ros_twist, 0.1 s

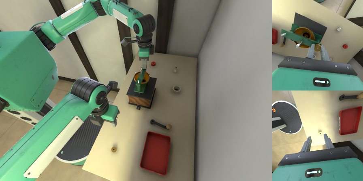R 531 -190 1002, 0 0 -100, 97 -23 0, 45. L 669 135 1022, -1 0 -100, 0 100 0, 22. Base. Camera 688 -379 1474, -9 60 -80, 100 7 -6

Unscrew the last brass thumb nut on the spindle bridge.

right_twist: {linear: {x: 0.000, y: 0.000, z: 0.000}, angular: {x: 0.00, y: 0.00, z: 0.00}}
right_gripper: {position: 0.045}
left_twist: {linear: {x: 0.000, y: 0.000, z: 0.000}, angular: {x: 0.02, y: 0.00, z: 2.25}}
left_gripper: {position: 0.000}
cmd_vel: {linear: {x: 0.000, y: 0.000}, angular: {z: 0.00}}
